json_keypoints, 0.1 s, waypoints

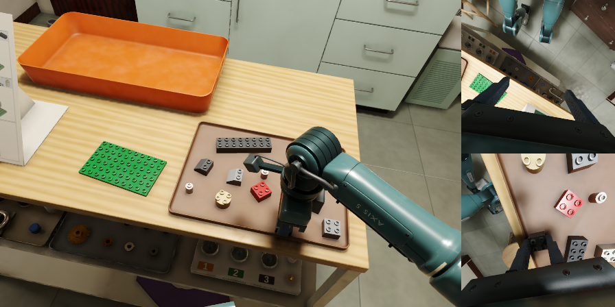R 318 -399 28, 0 0 -100, 92 -40 0, 31. L 332 119 217, 0 0 -100, 0 100 0, 110. Base. Camera 57 -202 589, 61 -17 -78, -19 -98 7
{"right": {"points": [318.4, -399.0, 147.6, 294.5, -388.7, 27.7, 341.5, -409.2, 27.5]}, "left": {"points": [331.9, 119.2, 337.1, 331.8, 184.1, 217.0, 331.9, 54.1, 217.1]}, "base": [0.0, 0.0, 0.000]}

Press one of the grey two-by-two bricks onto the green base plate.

{"right": {"points": [318.7, -399.0, 147.5, 308.9, -394.7, 27.6, 327.3, -402.6, 27.5]}, "base": [0.2, 0.0, 0.000]}
